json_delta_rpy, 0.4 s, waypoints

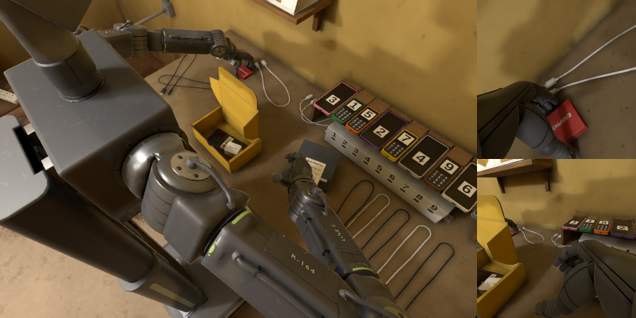R 345 -148 993, -10 70 -70, 98 17 3, 58, tips 13 4 105, 18 74 105, 3 74 105, -11 75 102, -23 73 92. L 610 337 864, 0 0 -100, -100 0 0, 70, tips 13 2 105, 18 -80 105, 3 -80 105, -11 -81 102, -23 -81 89. Base. Camera 45 -419 1668, 29 46 -84, 77 -64 -9

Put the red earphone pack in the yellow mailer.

{"right": {"grip": 0.72, "thumb": {"thumb_x": 0.0, "thumb_y": -0.5, "thumb_z": 0.0}, "index": {"index_x": 0.0, "index_y": 0.2, "index_z": 0.0}, "middle": {"middle_x": 0.0, "middle_y": 0.2, "middle_z": 0.0}, "ring": {"ring_x": 0.1, "ring_y": -0.5, "ring_z": -0.1}, "little": {"little_x": -0.8, "little_y": 3.0, "little_z": -1.2}}, "left": {"position": {"x": 0.1, "y": -0.2, "z": -0.5}, "grip": 0.64, "thumb": {"thumb_x": 0.0, "thumb_y": -10.3, "thumb_z": 0.0}, "index": {"index_x": 0.0, "index_y": 11.9, "index_z": 0.0}, "middle": {"middle_x": 0.0, "middle_y": 10.1, "middle_z": 0.0}, "ring": {"ring_x": 0.0, "ring_y": 10.8, "ring_z": 0.0}, "little": {"little_x": 0.0, "little_y": 12.0, "little_z": 3.0}}, "base": {"forward": -0.2, "left": 0.0, "turn_left": 0.0}}
